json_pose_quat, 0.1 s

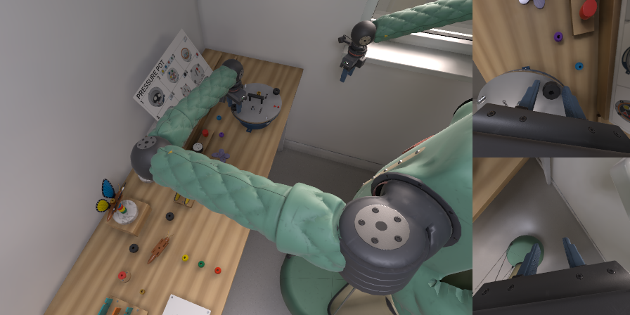R 587 -445 177, 0 1 -100, 13 -99 -1, 45. L 800 15 120, 0 0 -100, 99 14 0, 44. Base. Camera 126 475 1073, 42 -28 -86, -61 -79 -4
{"right": {"position": [0.587, -0.445, 0.177], "rotation": [0.003, -0.998, -0.064, 0.000], "gripper": 0.045}, "left": {"position": [0.800, 0.015, 0.120], "rotation": [0.003, 0.657, 0.754, 0.001], "gripper": 0.044}, "base": [0.000, 0.000, 0.000]}

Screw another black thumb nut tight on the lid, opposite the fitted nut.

{"left": {"position": [0.800, 0.015, 0.119], "rotation": [0.002, 0.661, 0.751, 0.001], "gripper": 0.004}}
